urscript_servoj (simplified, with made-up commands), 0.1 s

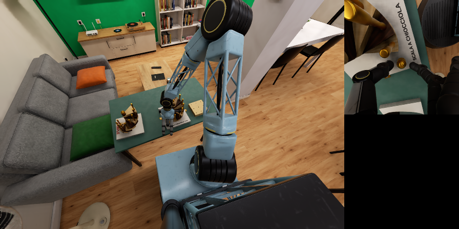R joints 19 40 35 135 -64 24 -93, 494 91 810, -1 0 -100, -96 28 1, 40, tips 0 -33 176, 30 123 158, 0 31 178, -30 122 159. Torso joints 499. Base. Camera 10 186 1638, 54 -14 -83, -25 -97 0
servoj([0.3321, 0.6922, 0.6099, 2.3566, -1.1119, 0.4214, -1.6168])
rq_move(187)
set_thumb([0.000, -0.033, 0.176])
set_index([0.030, 0.123, 0.158])
set_middle([0.000, 0.031, 0.178])
set_ring([-0.030, 0.122, 0.159])
set_torso([0.499])
set_base([0.000, 0.000, 0.0000])

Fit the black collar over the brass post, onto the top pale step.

servoj([0.4222, 0.6324, 0.7204, 2.3598, -0.9834, 0.4890, -1.7253])
set_thumb([0.000, -0.033, 0.175])
set_index([0.030, 0.124, 0.158])
set_ring([-0.030, 0.125, 0.157])
set_base([0.000, 0.000, 0.0002])
